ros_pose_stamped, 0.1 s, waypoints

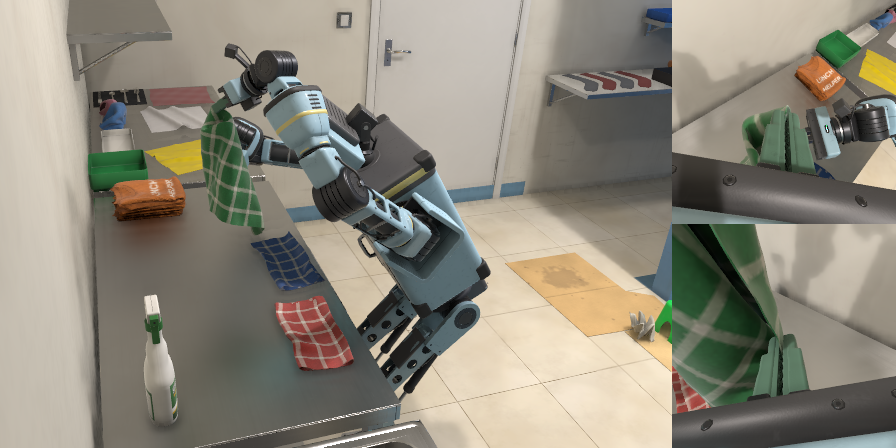R 543 8 1174, 51 81 -30, 85 -53 1, 2. L 524 66 1393, 53 -61 -59, -76 -65 0, 2. Base. Camera 737 1601 1887, -28 -84 -46, -95 30 3
right_pose: {position: {x: 0.5428, y: 0.0078, z: 1.1739}, orientation: {x: -0.704, y: -0.391, z: -0.521, w: 0.285}}
right_gripper: {position: 0.0019}
left_pose: {position: {x: 0.5245, y: 0.0662, z: 1.3932}, orientation: {x: 0.808, y: -0.375, z: 0.413, w: 0.189}}
left_gripper: {position: 0.0022}
base: {forward: 0.0000, left: 0.0000, turn_left: 0.000}

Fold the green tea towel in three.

right_pose: {position: {x: 0.5456, y: -0.0048, z: 1.1805}, orientation: {x: -0.712, y: -0.415, z: -0.492, w: 0.280}}
right_gripper: {position: 0.0002}
left_pose: {position: {x: 0.5287, y: 0.0703, z: 1.3913}, orientation: {x: 0.797, y: -0.398, z: 0.407, w: 0.201}}
left_gripper: {position: 0.0004}
base: {forward: 0.0003, left: -0.0002, turn_left: 0.000}
